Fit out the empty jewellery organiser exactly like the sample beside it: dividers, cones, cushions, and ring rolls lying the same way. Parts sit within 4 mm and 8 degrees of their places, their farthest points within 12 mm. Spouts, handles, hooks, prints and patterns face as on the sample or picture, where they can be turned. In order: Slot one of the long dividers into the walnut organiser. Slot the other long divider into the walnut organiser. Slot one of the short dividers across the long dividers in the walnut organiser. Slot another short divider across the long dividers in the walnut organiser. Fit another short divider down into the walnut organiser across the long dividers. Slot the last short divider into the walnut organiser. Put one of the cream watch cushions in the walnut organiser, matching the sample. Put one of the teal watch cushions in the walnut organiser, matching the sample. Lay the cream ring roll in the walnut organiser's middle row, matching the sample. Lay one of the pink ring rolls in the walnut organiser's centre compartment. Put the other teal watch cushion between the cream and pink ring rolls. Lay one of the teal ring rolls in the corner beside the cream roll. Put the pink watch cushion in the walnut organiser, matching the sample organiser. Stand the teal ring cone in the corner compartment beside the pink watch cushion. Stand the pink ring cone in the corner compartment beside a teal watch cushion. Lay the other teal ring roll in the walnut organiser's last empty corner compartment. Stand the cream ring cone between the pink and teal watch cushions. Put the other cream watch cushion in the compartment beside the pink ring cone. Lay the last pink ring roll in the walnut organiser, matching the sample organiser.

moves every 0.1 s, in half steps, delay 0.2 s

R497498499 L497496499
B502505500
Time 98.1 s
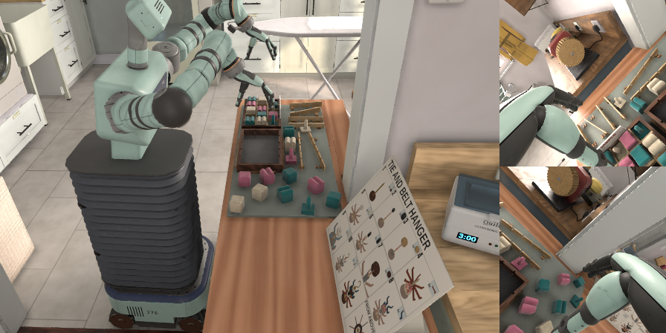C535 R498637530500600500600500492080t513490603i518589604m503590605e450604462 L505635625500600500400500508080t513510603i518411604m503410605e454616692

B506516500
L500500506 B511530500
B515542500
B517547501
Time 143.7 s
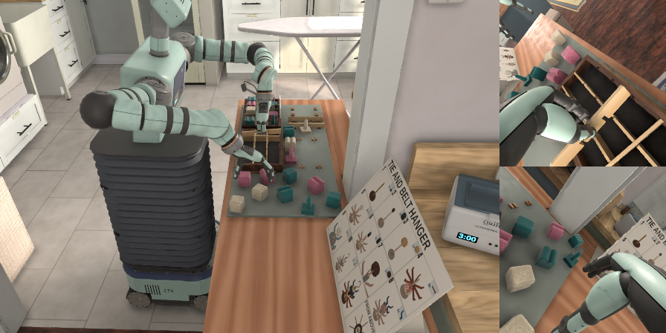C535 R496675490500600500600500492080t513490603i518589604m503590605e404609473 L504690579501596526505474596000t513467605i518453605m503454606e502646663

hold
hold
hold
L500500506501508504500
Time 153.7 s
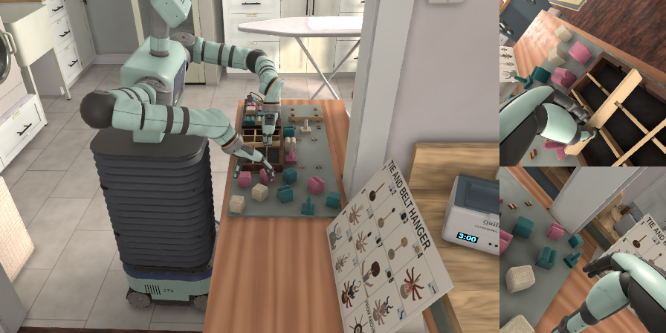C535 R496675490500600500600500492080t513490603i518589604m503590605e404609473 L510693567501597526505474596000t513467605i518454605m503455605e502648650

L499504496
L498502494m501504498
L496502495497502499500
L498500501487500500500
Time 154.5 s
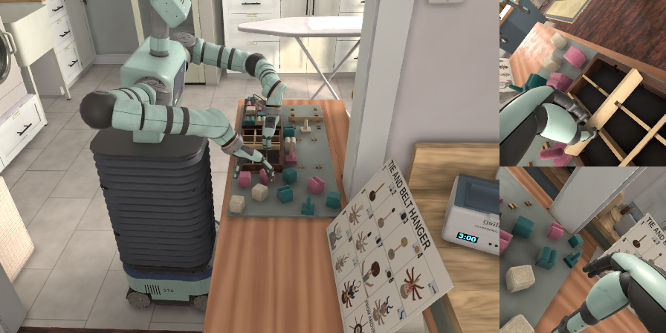C535 R496675490500600500600500492080t513490603i518589604m503590605e404609473 L510696566501598520515480597000t513467605i518454605m504455605e501652651

L500504511477500500500
L498502507485500501500
hold
L499500503
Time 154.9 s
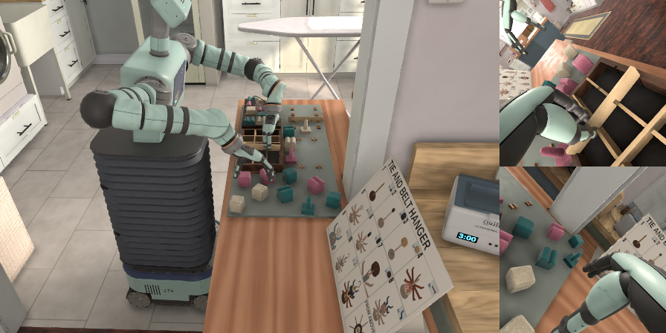C535 R496675490500600500600500492080t513490603i518589604m503590605e404609473 L510697567501600500515500599000t513467605i518454605m504455605e499661661

hold
hold
L499498503
L499494503
hold
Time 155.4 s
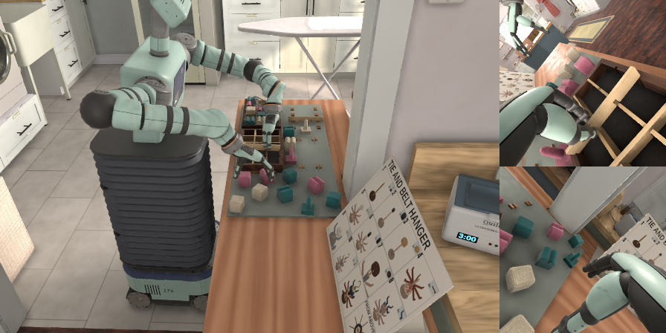C535 R496675490500600500600500492080t513490603i518589604m503590605e404609473 L510697568500600498515502599000t513467605i518454605m504455605e498662662

hold
hold
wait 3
L497494503
hold
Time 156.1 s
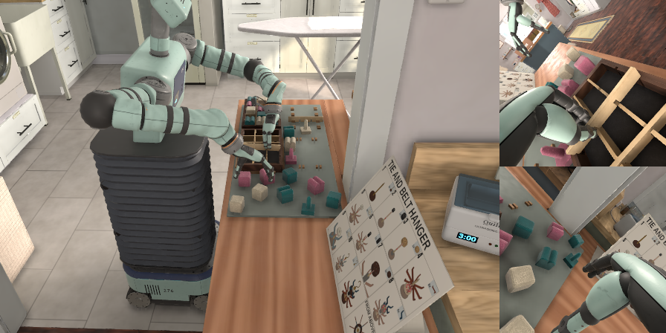C535 R496675490500600500600500492080t513490603i518589604m503590605e404609473 L510697568500600498515502599001t513468605i518454605m504455605e498662662

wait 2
Lt500496499i500502499m500502499
Lt500501500i500501500m500501500
L499494503i500499500m500499500
Lt500502500i500498500m500498500
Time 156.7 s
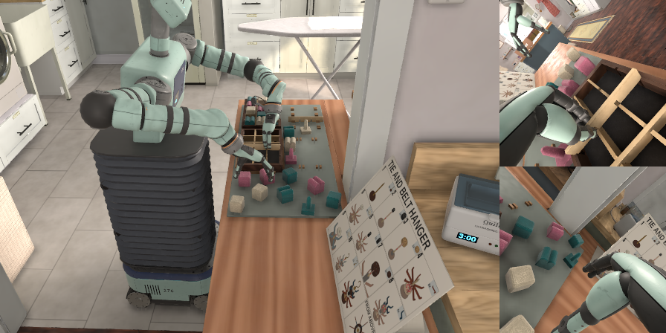C535 R496675490500600500600500492080t513490603i518589604m503590605e404609473 L510696568500600498515502599001t513468605i518453605m504455605e499662662

Lt500502500i500497500m500497500
Lt500503500i500497500m500497500
Lt500506500i500494500m500493500
Lt500505499i500496500
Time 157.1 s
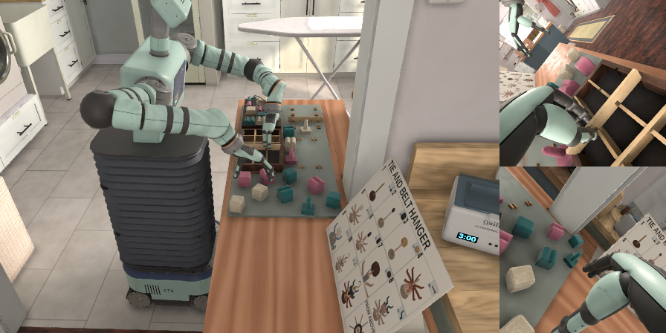C535 R496675490500600500600500492080t513490603i518589604m503590605e404609473 L510696568500600498515502599006t513470605i518451605m504452606e499662662

L497490503
L497478503t500501499
L492460503500496500500
L485450501502494499500
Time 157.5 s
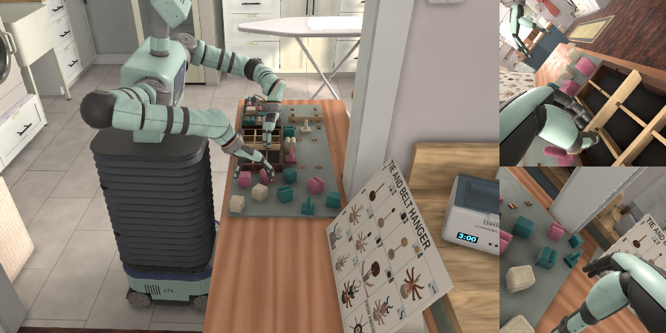C535 R496675490500600500600500492080t513490603i518589604m503590605e404609473 L510695568500600498515502599016t513475605i518447605m504446605e499661662

L473464501502492499500
L465484502500490500500
L473500503501490502500
L488508502503492501500
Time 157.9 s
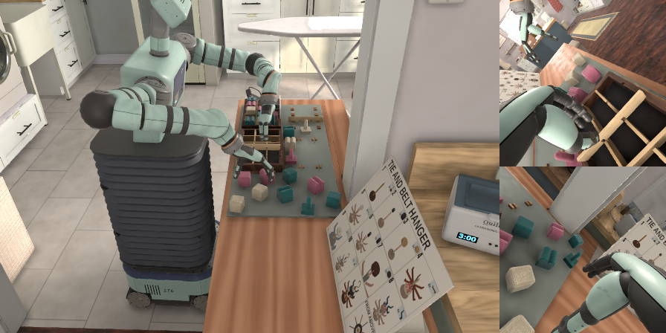C535 R496675490500600500600500492080t513490603i518589604m503590605e404609473 L506687568500600499510501599016t513475604i518447605m504446605e500656663

L496506501
hold
hold
hold
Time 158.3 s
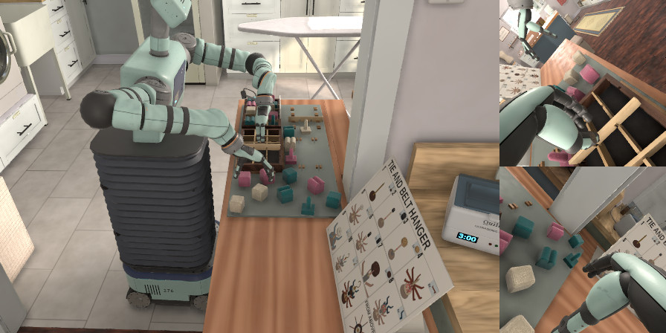C535 R496675490500600500600500492080t513490603i518589604m503590605e404609473 L503689568500600500505500600016t513475604i518447605m504446606e500656663

L497506503
L497516503
L499522503
L499526503500498500500t500498500i500503500m500503500
L499522503t500496500i500505500m500506500
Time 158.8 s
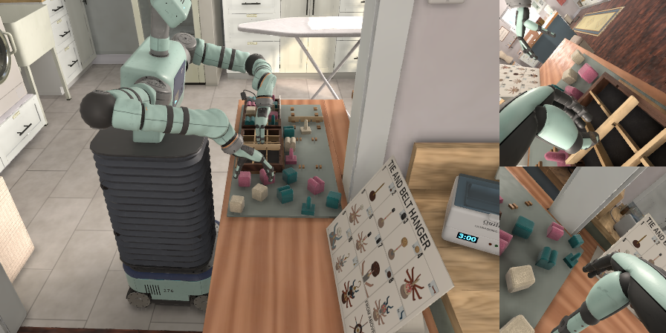C535 R496675490500600500600500492080t513490603i518589604m503590605e404609473 L503690568500600500505500600016t513475604i518447605m504446605e500657663

L498514501t500496500i500506500
L498506501t500496500i500506500m500506500
L499500503t500496500i500506500m500506500
Lt500496500i500506499m500506499
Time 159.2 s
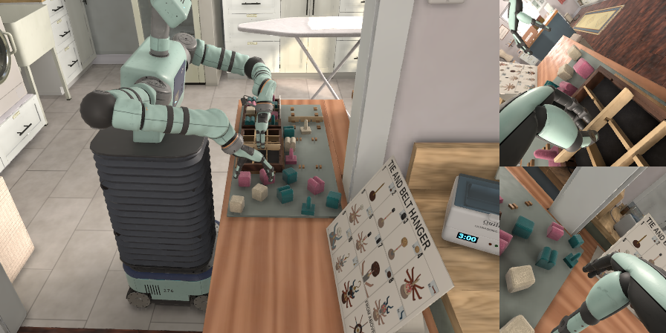C535 R496675490500600500600500492080t513490603i518589604m503590605e404609473 L503696568500600500505500600009t513472604i518451606m504451606e499660663

Lt500496500i499503499m500501499
Lt500498499i499503499m500502499
Lt500494497i499505498
Lt500493497m500503499
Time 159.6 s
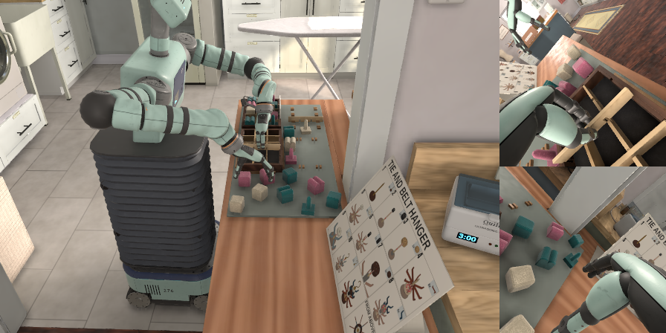C535 R496675490500600500600500492080t513490603i518589604m503590605e404609473 L503696568500600500505500600002t513470605i518455606m504455606e499661664

Li500506498m500504498
Lt501486495i499510496m500506497
L499498503t503477489i498517492m500509495
L499502503t504470485i498521489m501511494
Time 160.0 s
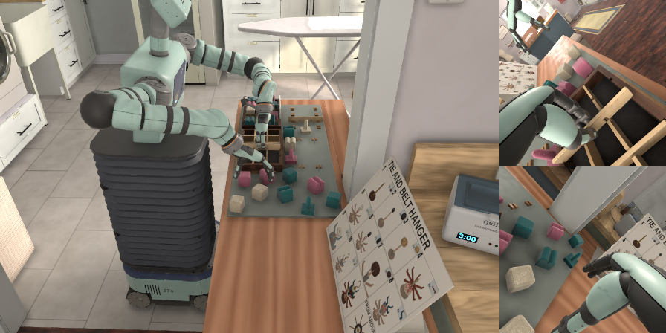C535 R496675490500600500600500492080t513490603i518589604m503590605e404609473 L503696568500600500505500600001t513469604i518456606m504455606e499661664

L499508503t504471485
L499512504
L499514504i498521489m498511494
L497516503
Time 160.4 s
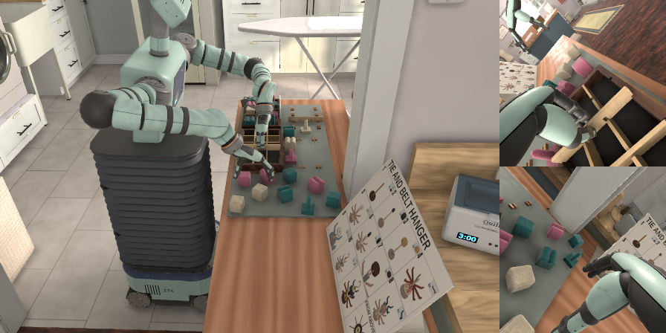C535 R496675490500600500600500492080t513490603i518589604m503590605e404609473 L503697568500600500505500600000t513467604i518456605m507456605e499661663

L497516503
L497516503
L497514503
L497512503
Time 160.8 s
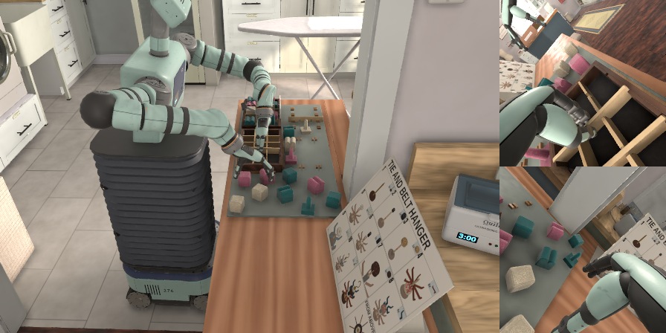C535 R496675490500600500600500492080t513490603i518589604m503590605e404610473 L503701568500600500504500600000t514467604i518456605m508456605e498663664

hold
hold
L497502503t503478490i498516493m497509496
L497498503t501492498i499506498m499503499
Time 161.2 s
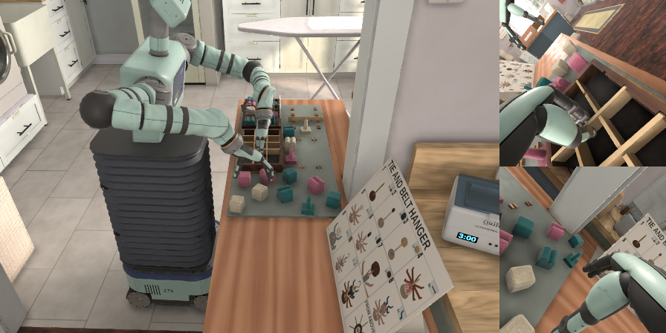C535 R496675490500600500600500492080t513490603i518589604m503590605e404609473 L503702568500600499504501600000t514467604i518456605m507456605e497664663

L499498503499500498500t500501500i500499500m501500500
Lt500501500m502499500
L497500503t500501499i500498499m501498499
Lt500502499i500498499m501498499
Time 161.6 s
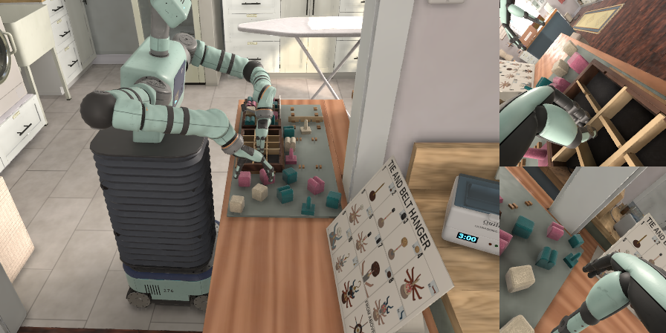C535 R496675490500600500600500492080t513490603i518589604m503590605e404610473 L503702568500600499504501600001t514468604i518455606m507455606e498664664

Lt500506500i500492499m500494499
L498494501t499507501i500490500m498494500
L498484501t499504501i500492500
L499470503i499497501m497498501
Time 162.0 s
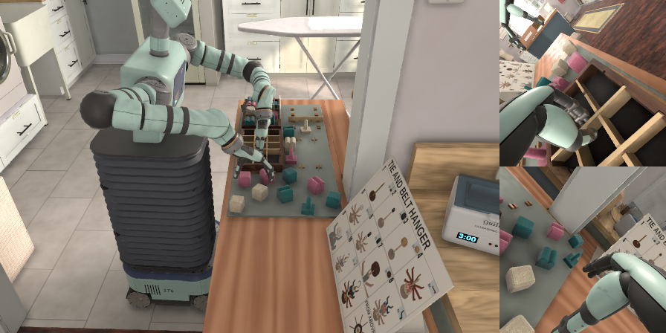C535 R496675490500600500600500492080t513490603i518589604m503590605e404610473 L503702568501600499504500600006t514471603i518453605m508451605e498664664

L501448510m498499500
L509432520i500501500m498499500
L531448546
L551474573m499500500
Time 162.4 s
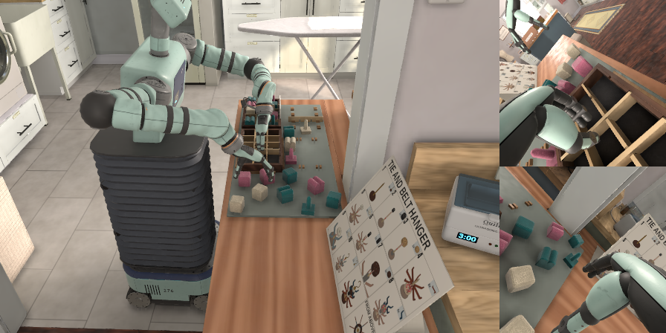C535 R496675490500600500600500492080t513490603i518589604m503590605e404609473 L504696569501600499504500600016t513475604i518446606m505447605e499660664

L560492585
L563502588
L561506587
L560504585
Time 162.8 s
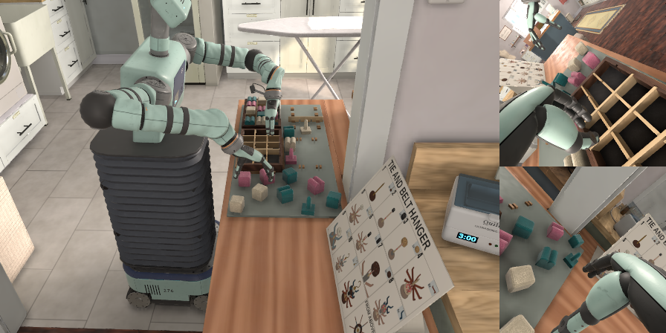C535 R496675490500600500600500492080t513490603i518589604m503590605e404609473 L514689582501600499504501600016t513475604i518447605m504446605e499656676

L562506584
L562506586
L561506587502500499500
L561506587
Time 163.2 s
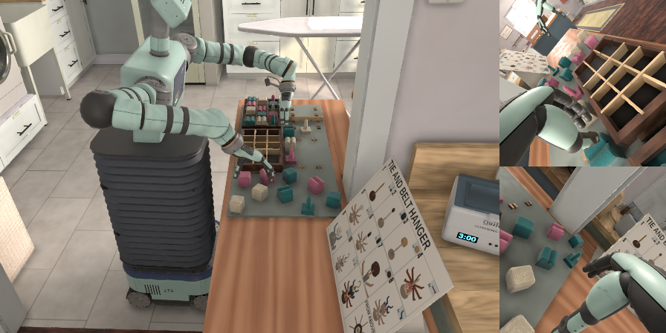C535 R496675490500600500600500492080t513490603i518589604m503590605e404609473 L528690601501600499505501600016t513475604i518447605m504446605e495656687

L561504587
L557504582
L551508571
L539510556
